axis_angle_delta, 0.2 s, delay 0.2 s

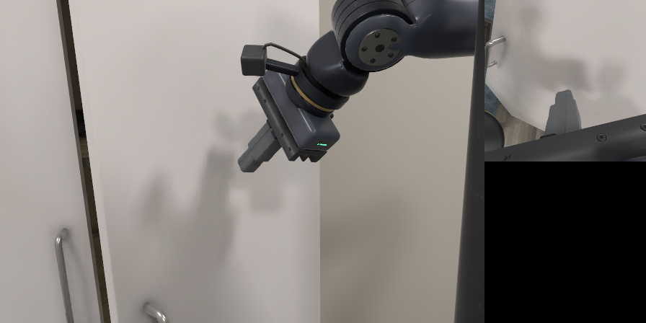R 161 351 1237, 44 56 -71, 67 32 67, 0. Camera -421 360 1390, 97 0 -25, -1 -100 -5

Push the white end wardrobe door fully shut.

position: 0.5 0.4 -0.1; rotation: 0.13 -0.68 -0.73 0.7
